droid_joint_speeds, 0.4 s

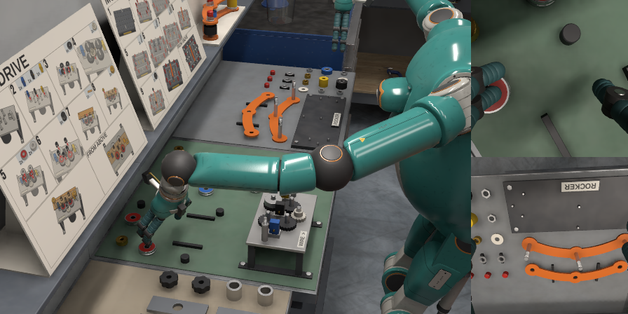R joints 81 92 -38 126 -63 105 150, 321 -295 253, 0 0 -100, -1 100 0, 126, tips 0 -75 146, 12 74 147, -12 74 147. L joints 69 58 -42 42 -86 74 -128, 642 429 38, 30 -32 -90, -52 -85 13, 78, tips 0 47 145, 12 -46 147, -12 -51 146. Torso joints 473. Base. Camera 216 1522 919, 20 -83 -52, -97 -23 0

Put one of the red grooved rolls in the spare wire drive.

[0.00, 0.00, 0.00, 0.00, 0.00, 0.00, 0.00, 0.00, 0.000, 0.000, 0.000, 0.000, 0.000, 0.000, 0.000, 0.000, 0.000, -0.22, 0.18, -0.01, 0.76, -0.04, -0.14, 0.53, 0.40, 0.000, 0.000, 0.000, 0.000, 0.000, 0.000, 0.000, 0.007, 0.001, 0.000, 0.000, 0.000, 0.000]
